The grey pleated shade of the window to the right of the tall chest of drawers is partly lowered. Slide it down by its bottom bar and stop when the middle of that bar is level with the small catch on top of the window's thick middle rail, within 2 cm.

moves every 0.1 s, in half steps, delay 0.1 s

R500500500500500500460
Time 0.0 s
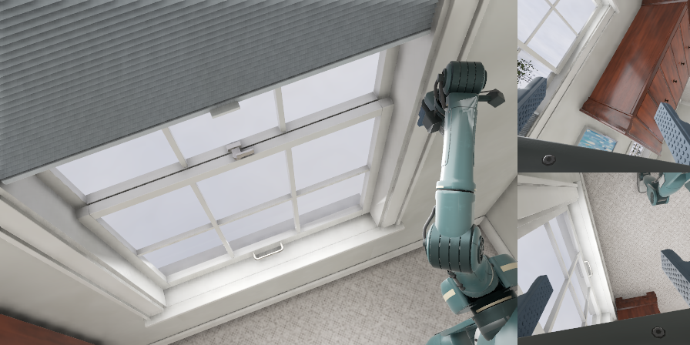C560 R571718383500600499532499405110e562696316 L555715183433556549462531413110e623750137

R482494497506500502460
R454484492515498507460
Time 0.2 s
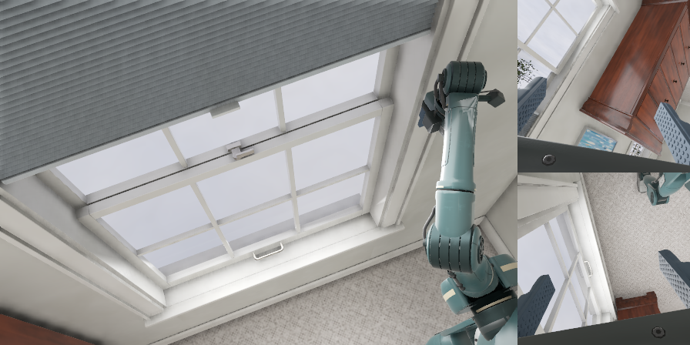C560 R570718383500600500532500405101e562696316 L555715183433556549462531413110e623750137

R429474488523496512460
R413466485527496514462
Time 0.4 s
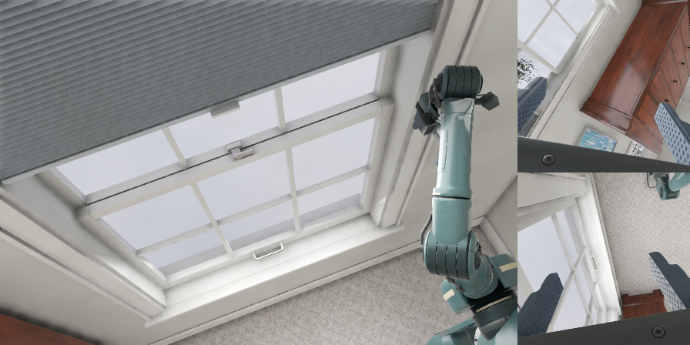C560 R564715382496600507533508406083e561697314 L555715183433556549462531413110e623750137

R405464484531496515500e482518454
R405464484531496515500e484518455
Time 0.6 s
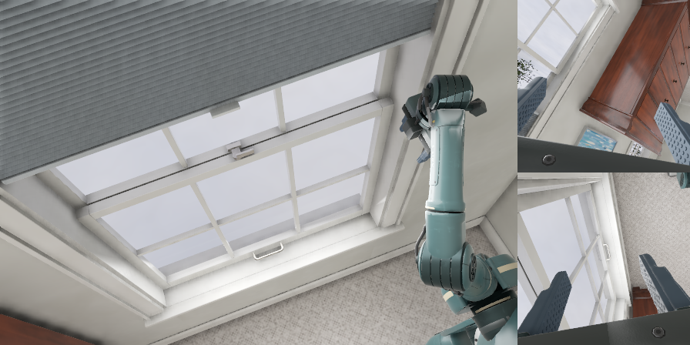C560 R554712380491598518534520408065e558699309 L555715183433556549462531413110e623750137

R405462486531496517500e483520460
R405460486531496517500e481522466
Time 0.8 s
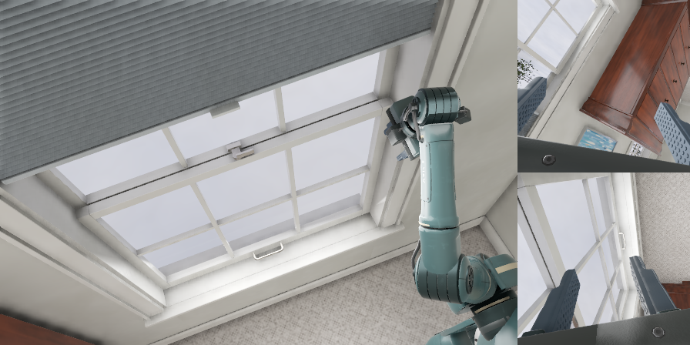C560 R544708379485595529533532411050e556701304 L555715183433556549462531413110e623750137

R405460486531496517500e480522470
R405458486531496517500e482522472
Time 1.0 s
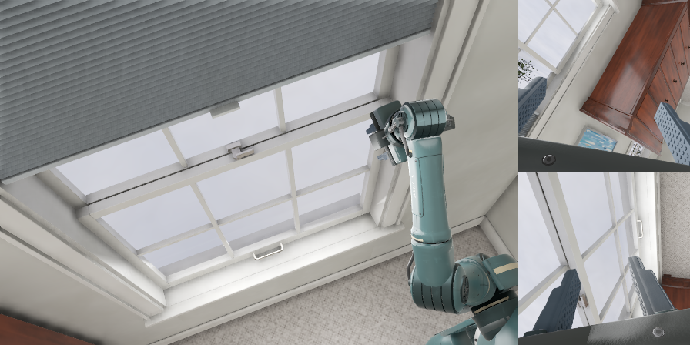C560 R533703377479590539532544416050e554704301 L555715183433556549462531413110e623750137

R405456486531496515500e482522476
R407456486533496515500e479522482
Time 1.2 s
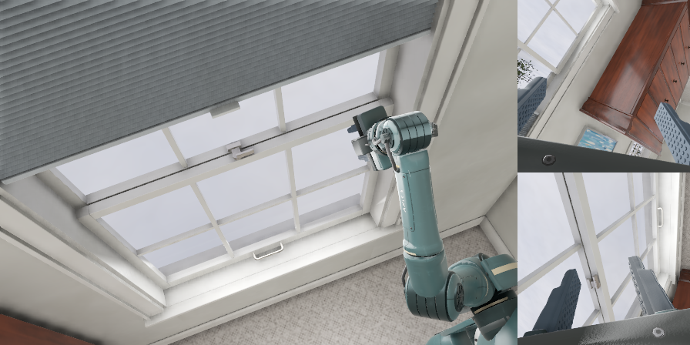C560 R523699376474583549531555422050e552706298 L555715183433556549462531413110e623750137

R407456484533496515500e479522484
R407454484531496517500
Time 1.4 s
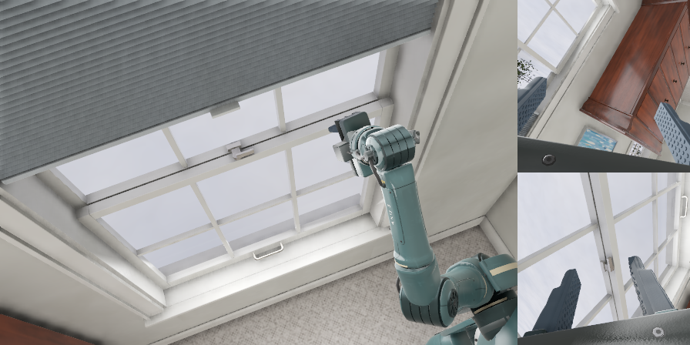C560 R513694374469575558528566430050e550708296 L555715183433556549462531413110e623750137

R405454484531496517500
R407454484531496515500
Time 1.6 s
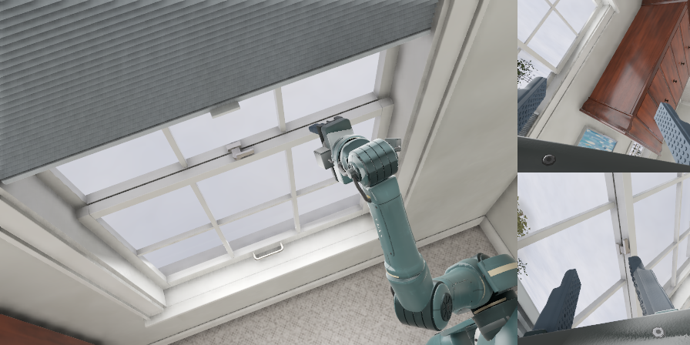C560 R502689372464566566525575439050e547710295 L555715183433556549462531413110e623750137

R409452485531496515500
R409452485531496515500
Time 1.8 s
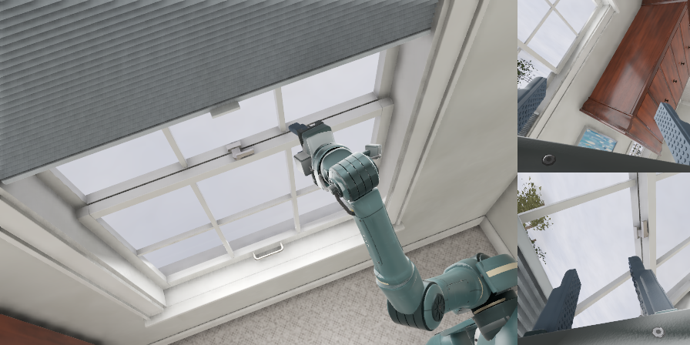C560 R492684371460556573522583448050e545713296 L555715183433556549462531413110e623750137

R419458485529496512500
R435466489523496512500
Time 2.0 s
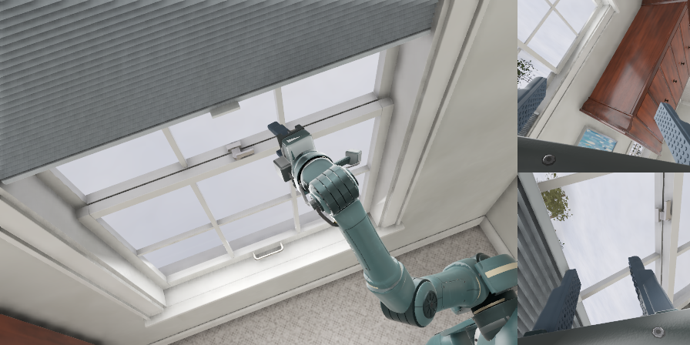C560 R482679369456545578518589458050e542714298 L555715183433556549462531413110e623750137

R458476493515496507500
hold
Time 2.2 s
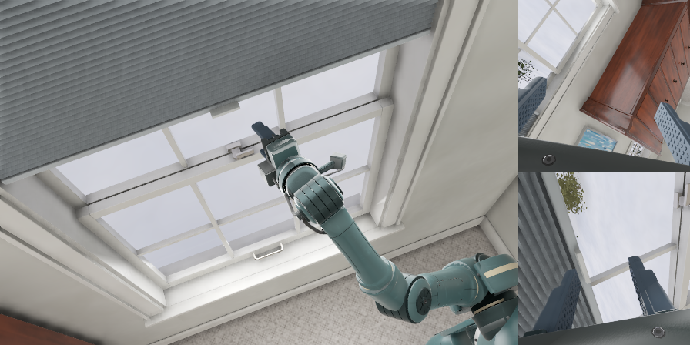C560 R476676368454537581515593466050e540715299 L555715183433556549462531413110e623750137

R498498500
hold
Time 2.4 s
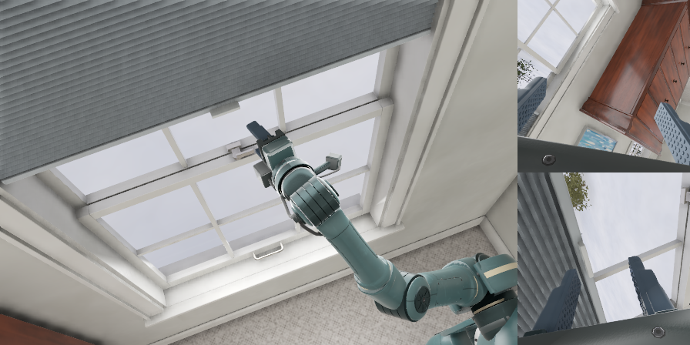C560 R475675368453536581515593467050e540715300 L555715183433556549462531413110e623750137

R500500500500500500479
R491502507502500502500
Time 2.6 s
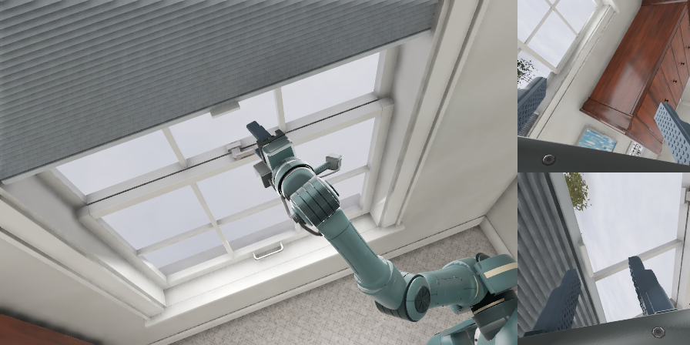C560 R475675368453536581515593467050e540715300 L555715183433556549462531413110e623750137

R479502516504500502500
R466502527510500503500
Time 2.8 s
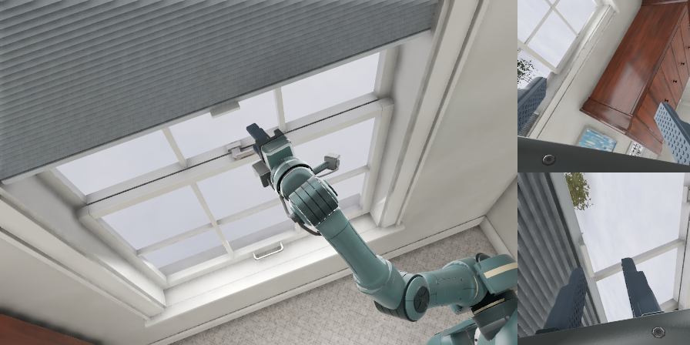C560 R474675369453535581514594468032e539716301 L555715183433556549462531413110e623750137

R457500537518498505500
R457498541521498508500
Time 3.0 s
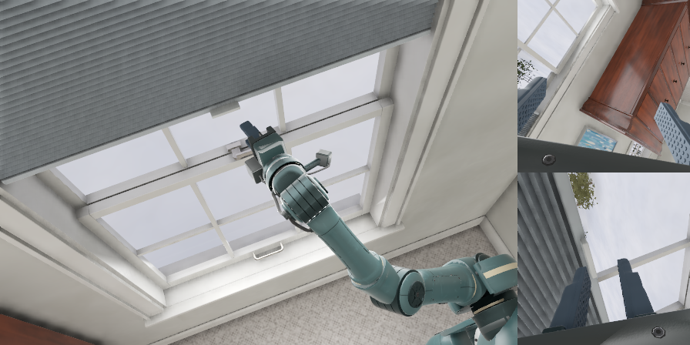C560 R470675372453530583513595472029e538716303 L555715183433556549462531413110e623750137

R460498545521498508500
R466498543516498505500
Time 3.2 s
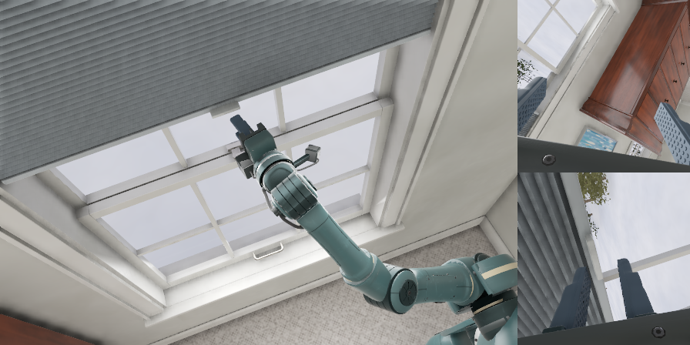C560 R465675377451522584510597480029e535719305 L555715183433556549462531413110e623750137

R475500540
R483500531
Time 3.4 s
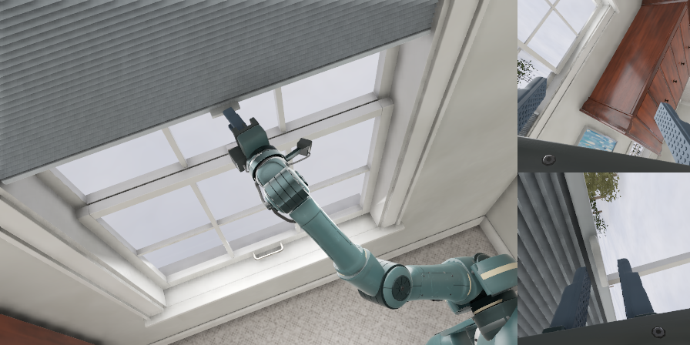C560 R462675381450517585509598485029e533721307 L555715183433556549462531413110e623750137

R490500523
R495498514
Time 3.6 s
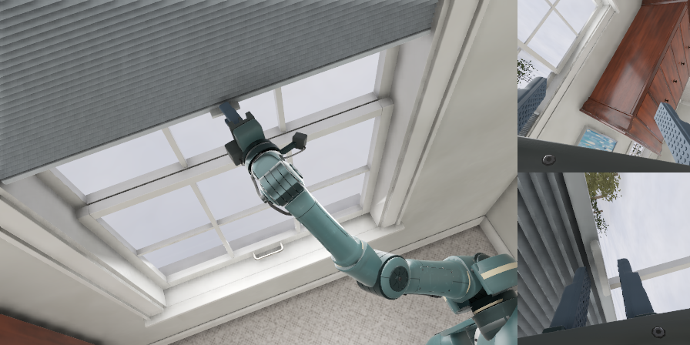C560 R460675385450517585509598485029e533720312 L555715183433556549462531413110e623750137

hold
R500500500
